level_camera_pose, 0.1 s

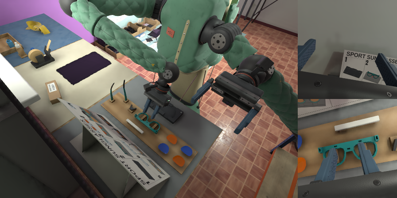R 30 636 466, -35 86 -38, -74 0 67, 38. L 176 326 247, -71 9 -70, -70 1 71, 110. Camera 719, 3 75 66, 100 -5 0
R508659367465586462426500567038 L544581312429509430430501571110

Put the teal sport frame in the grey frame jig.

R508660366 L544581312429508430430501571110
